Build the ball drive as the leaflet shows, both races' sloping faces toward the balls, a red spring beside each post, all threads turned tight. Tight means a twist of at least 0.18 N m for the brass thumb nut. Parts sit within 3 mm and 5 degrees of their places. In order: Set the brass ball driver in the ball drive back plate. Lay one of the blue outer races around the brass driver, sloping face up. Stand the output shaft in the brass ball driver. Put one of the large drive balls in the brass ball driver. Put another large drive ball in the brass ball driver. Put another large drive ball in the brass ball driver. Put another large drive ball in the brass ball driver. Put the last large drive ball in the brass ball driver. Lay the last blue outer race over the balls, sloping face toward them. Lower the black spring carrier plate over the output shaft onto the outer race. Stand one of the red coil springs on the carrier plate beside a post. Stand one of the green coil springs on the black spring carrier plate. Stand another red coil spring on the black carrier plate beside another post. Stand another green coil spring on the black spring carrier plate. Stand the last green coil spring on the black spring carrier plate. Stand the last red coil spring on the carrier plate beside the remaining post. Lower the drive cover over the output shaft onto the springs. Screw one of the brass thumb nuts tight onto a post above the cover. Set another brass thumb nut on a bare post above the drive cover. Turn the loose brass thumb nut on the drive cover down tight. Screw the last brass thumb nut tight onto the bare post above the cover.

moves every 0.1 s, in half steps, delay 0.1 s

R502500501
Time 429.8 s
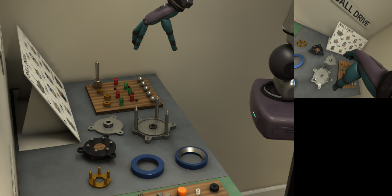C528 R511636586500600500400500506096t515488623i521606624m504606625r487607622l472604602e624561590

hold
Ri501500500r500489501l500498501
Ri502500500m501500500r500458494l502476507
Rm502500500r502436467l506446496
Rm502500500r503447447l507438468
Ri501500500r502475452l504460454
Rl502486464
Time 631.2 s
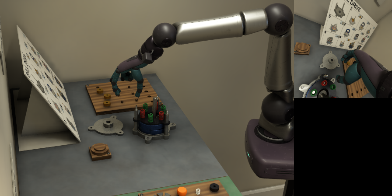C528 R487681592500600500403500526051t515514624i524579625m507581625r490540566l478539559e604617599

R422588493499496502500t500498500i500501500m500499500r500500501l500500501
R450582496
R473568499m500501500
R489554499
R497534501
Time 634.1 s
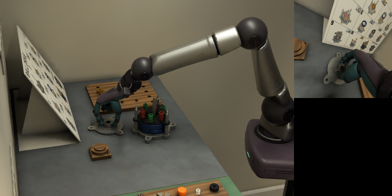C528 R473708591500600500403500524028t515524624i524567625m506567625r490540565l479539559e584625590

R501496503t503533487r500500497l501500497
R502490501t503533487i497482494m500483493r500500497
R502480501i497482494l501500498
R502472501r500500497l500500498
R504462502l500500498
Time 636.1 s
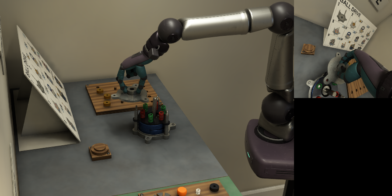C528 R493675588500600500403500523026t515526624i524566625m507567625r490543556l478541551e608616600

hold
hold
R521498502
R541500503500502500500
R568502504501504503500
R581502504
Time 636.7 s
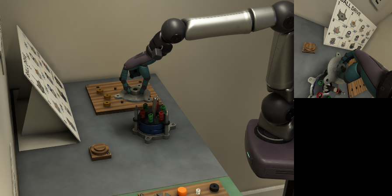C528 R497675588500600500403500524026t515526624i524566625m507567625r490543556l478541551e610615602

R579502505502504501500
R568502504500504500500
R551502502
R539502503500502500500
hold
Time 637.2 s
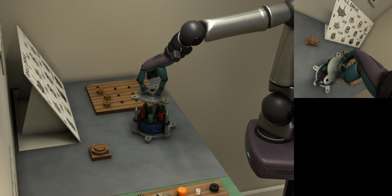C528 R510676589499600500404499526026t515526624i524566625m507567625r490543556l478541551e622614610

hold
R506498501
Rt504532487l500501500
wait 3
R502498501
R502500501
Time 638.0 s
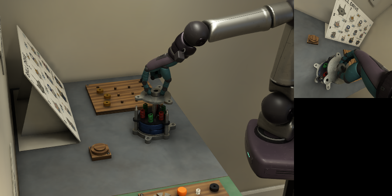C528 R513676589500600501404499527026t515526624i524566625m507567625r490543556l478542551e624614612

R502502501
R502504501
R501504503
R501506503
R501506503
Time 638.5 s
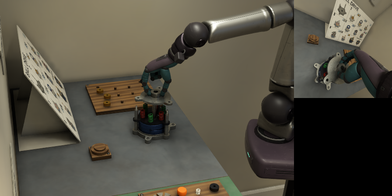C528 R512677589500600501404499527026t515526624i524566625m507567625r490543556l478542551e624614612

R502508501
R500508500
R499506497
R498506495
R498506495
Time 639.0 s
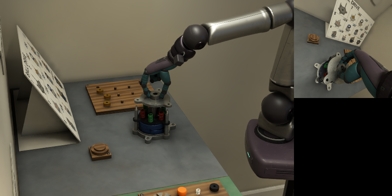C528 R512679588500600501404499527026t515526624i524566625m507567625r490543556l478542551e623614611

R498506495
R498506495
R497504496
R499504497
R500504500
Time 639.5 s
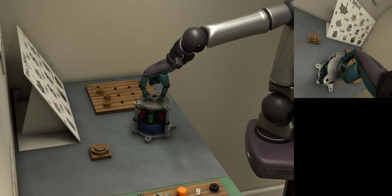C528 R511681587500600501404499527026t515526624i524566625m507567625r490543556l478542551e622614610

R502506501
R502506501
R504506502
R504508502
R501510503
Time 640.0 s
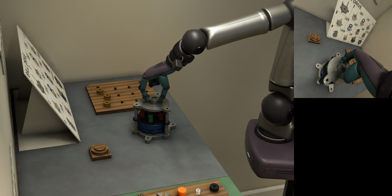C528 R511682587500600501404499527026t515526624i524566625m507567625r490543556l478542551e622614610

R501512503
R501512503
R502510501
R502508501
hold
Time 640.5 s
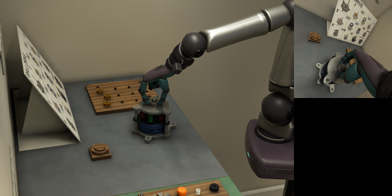C528 R511685587500600501404499527026t515526624i524566625m507567625r490543556l478542551e621614610

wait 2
R502502501t502517495i498491497m500491497
Rt500499500i500499500m500499500
Rt500498500i500502500m500502500
Rt500496500i500504500m500504500
Rt500492500i500510500m500510500r500499502l500499501
Rt500491500i500510500m500510500r500498505l501498505
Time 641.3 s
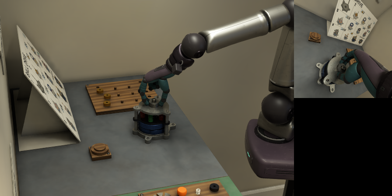C528 R511685587499600500404499527031t515523624i524568625m507569625r490543556l478542551e621614610

Rm500506500r500499504l500498503
Rt500494500i499504500r500498506l501498505
R503494504t500497501r500499505l501499504
R503482504m499500500l501499504
R500466504t500504500i500499500m500499500r500500503
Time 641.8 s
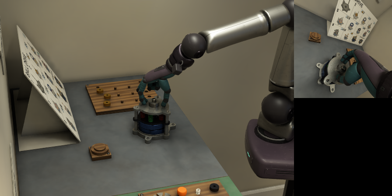C528 R511685587500600501404499527049t515514624i524578625m507577625r490541563l479539557e621614610

R496450507t501513499i500495500m500495499r500500499l500500499
R480450521t500503500i500498500m500499500r500500501l500500501
R455460542t500506500i500496500m500497500l500501500
R431478563t500496500i500501500m500502501l500500502
R413498576500498500500t500497500
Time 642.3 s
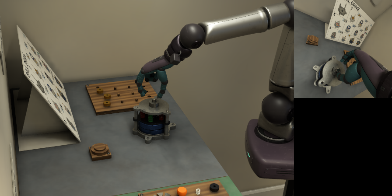C528 R508677590499600501404499527040t515520624i523575625m506575625r490541565l479539559e621614609

R403510587
R398516591
R396522595499498502500e398522467
R397530593
R402544588499496502500
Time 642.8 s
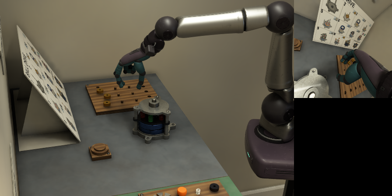C528 R489679606500600500403500526043t515518624i523576625m506576625r490541566l478539560e605616602

R411564580
R429576567
R453578547
R474570529
R487558516
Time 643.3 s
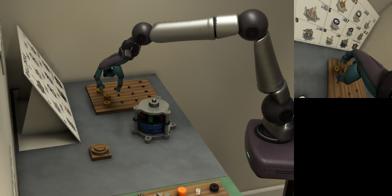C528 R472691620500600500403500524044t515518624i523576625m506576625r490541566l478539560e585623601

R496542507500500500500
hold
hold
R502502501
hold
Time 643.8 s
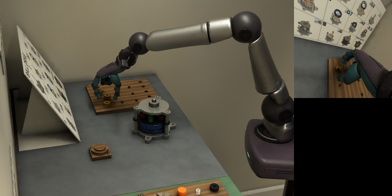C528 R470699622500600500403500524044t515518624i523576625m506576625r490541566l478539560e582624601

R502500501
hold
R502506501t500502500i500499500m500499500
R502518501t500509499i500496500m500496499r500500499l501500498
R501526503t500503500i500499500m500498500r500499500l501500500
R501530503t501510499i500495500m500495499r500500498l500500498
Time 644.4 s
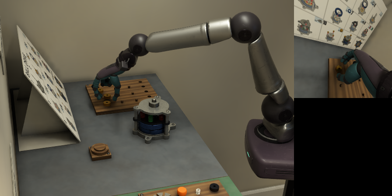C528 R470701622500600500403500524037t515522624i523574625m506574625r490541565l479539559e581625601

R501526503t500502500i500498500m500498500r500500501l500500501
R502522501t500498500i500499500m500499500
R502514501m500501501
hold
Rm500501500
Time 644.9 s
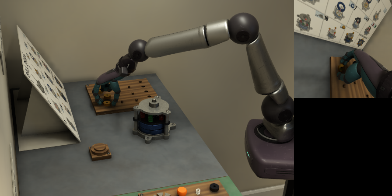C528 R470706622500600500403500524035t515522624i523572625m506572625r490540566l479539560e580625601

R502500501
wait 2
Rt500511500i500489500m500488500
hold
Rt500510500i500488500m500488500
Rt500501500i500500499m500500499
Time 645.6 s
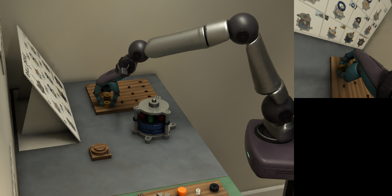C528 R470706622500600500403500524021t515528624i524564626m507564626r490540566l479539560e580626601

Rt501508498i499499499m500498498r500500498l500500498
Rt502516494i499496497m499495496r500500497l501500497
Rt502518494i499493498m499492497
Rt501518494i499490497m499490496r500500497l501501497
R502494501t501516495r500500497
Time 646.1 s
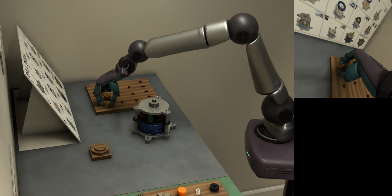C528 R470706622500600500403500524018t516531623i524564625m506564625r490540563l479539557e580626601

R502486501l501500498
R504474500r500500497l500500498
R510464498
R519454494r500500497l500500498
R532446487
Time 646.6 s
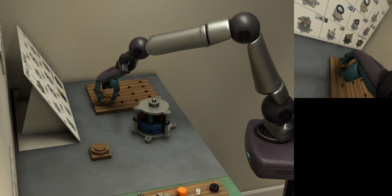C528 R471702622500600500403500524018t515531623i524563625m506564625r490540559l479540554e581625601

R552442478m500491497r500501498l500501498
R577440466
R597442456
R612444450500498500500r499501499l500501499
R615446448
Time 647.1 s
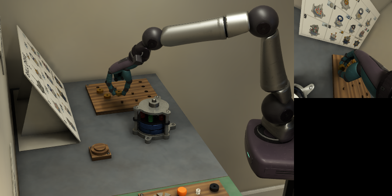C528 R483691616500600500403500524018t515531623i524563625m506564625r490541557l479541552e594619601

R617448449
R614450451r500501499
R607452455
R593462461
R577476466500500500500
